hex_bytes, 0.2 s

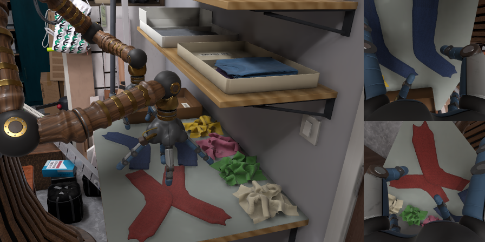R -35 587 936, 0 100 0, -17 0 99, 103, tips 0 -68 179, 146 0 158, 0 54 179, -146 0 158. L -174 621 1379, 0 100 0, -61 0 -79, 101, tips 0 67 179, 146 0 157, 0 -54 179, -145 0 159. Camera 1552, 1 41 91, 100 -3 0

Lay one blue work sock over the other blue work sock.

8368D084180080080B9598008618008008008008007A280180080080079A79182E8037FF9BB97A8007A0800800800800800861800800800800
